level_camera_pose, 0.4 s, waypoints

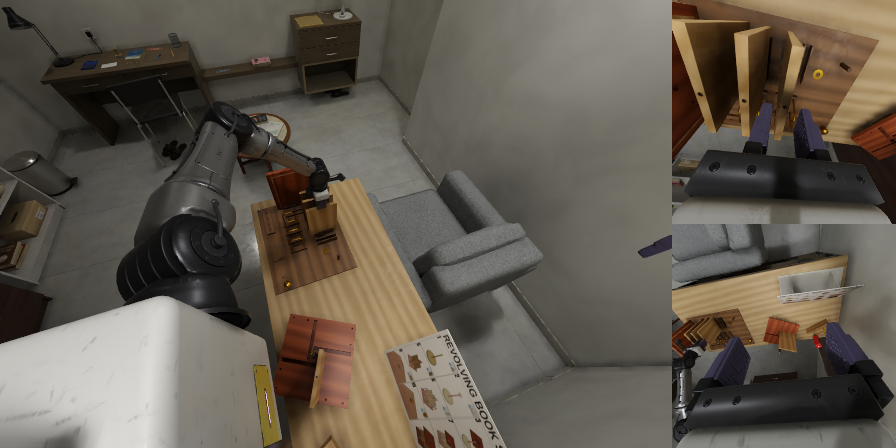R 440 274 87, 0 100 0, 33 0 -95, 94. L -66 761 583, 0 100 0, 33 0 -94, 30. Base. Head 71 58. Camera 1015, 0 85 53, 100 0 0
R610569272500600500533500405094 L484690396500600500533500406030 B500500500 E500500

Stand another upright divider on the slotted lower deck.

L483703396501600500533500406030
